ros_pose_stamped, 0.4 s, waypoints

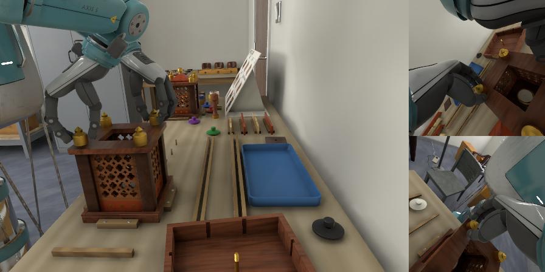R 319 -51 1003, 0 0 -100, -98 -18 0, 26, tips 15 26 124, 24 67 125, 7 68 125. L 428 62 1001, 0 0 -100, -94 34 0, 27, tips 15 -26 124, 24 -68 125, 7 -68 125. Base. Camera 590 -494 1153, -9 94 -34, 100 8 -5
right_pose: {position: {x: 0.3186, y: -0.0512, z: 1.0029}, orientation: {x: -0.768, y: 0.640, z: -0.001, w: 0.001}}
right_gripper: {position: 0.0264}
right_thumb: {thumb_x: 0.0147, thumb_y: 0.0263, thumb_z: 0.1243}
right_index: {index_x: 0.0240, index_y: 0.0674, index_z: 0.1254}
right_middle: {middle_x: 0.0066, middle_y: 0.0680, middle_z: 0.1248}
left_pose: {position: {x: 0.4279, y: 0.0618, z: 1.0008}, orientation: {x: -0.574, y: 0.819, z: 0.000, w: 0.001}}
left_gripper: {position: 0.0266}
left_thumb: {thumb_x: 0.0153, thumb_y: -0.0260, thumb_z: 0.1240}
left_index: {index_x: 0.0237, index_y: -0.0676, index_z: 0.1250}
left_middle: {middle_x: 0.0065, middle_y: -0.0676, middle_z: 0.1250}
base: {forward: 0.0000, left: 0.0000, turn_left: 0.000}

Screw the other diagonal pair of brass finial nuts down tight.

right_pose: {position: {x: 0.3186, y: -0.0513, z: 1.0029}, orientation: {x: -0.721, y: 0.692, z: -0.001, w: 0.000}}
right_gripper: {position: 0.0176}
right_thumb: {thumb_x: 0.0148, thumb_y: 0.0280, thumb_z: 0.1244}
right_index: {index_x: 0.0240, index_y: 0.0624, index_z: 0.1253}
right_middle: {middle_x: 0.0066, middle_y: 0.0614, middle_z: 0.1249}
left_pose: {position: {x: 0.4285, y: 0.0624, z: 1.0012}, orientation: {x: -0.516, y: 0.857, z: 0.003, w: 0.000}}
left_gripper: {position: 0.0188}
left_thumb: {thumb_x: 0.0154, thumb_y: -0.0271, thumb_z: 0.1241}
left_index: {index_x: 0.0238, index_y: -0.0610, index_z: 0.1250}
left_middle: {middle_x: 0.0065, middle_y: -0.0599, middle_z: 0.1251}
base: {forward: -0.0001, left: 0.0001, turn_left: 0.000}
